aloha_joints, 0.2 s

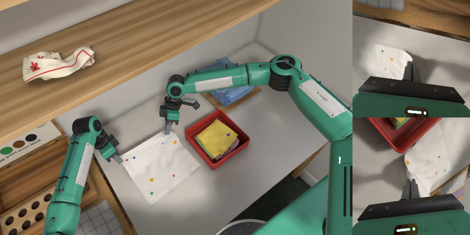R joints 90 12 -99 72 115 -68 -12, 640 72 88, -17 39 -90, -88 35 32, 2. L joints 81 45 -82 80 100 -96 -51, 634 294 87, -24 -18 -95, 97 4 -25, 2. Torso joints 550. Base. Camera 134 279 938, 52 -26 -81, -53 -84 -7
[1.410, 0.794, -1.430, 1.399, 1.739, -1.672, -0.894, 0.02, 1.571, 0.215, -1.722, 1.252, 1.999, -1.179, -0.209, 0.02, 0.550, 0.000, 0.000, 0.000]

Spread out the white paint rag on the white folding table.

[1.390, 0.739, -1.436, 1.288, 1.724, -1.668, -0.952, 0.00, 1.539, 0.151, -1.727, 1.107, 2.015, -1.234, -0.219, 0.01, 0.550, 0.000, 0.000, 0.000]
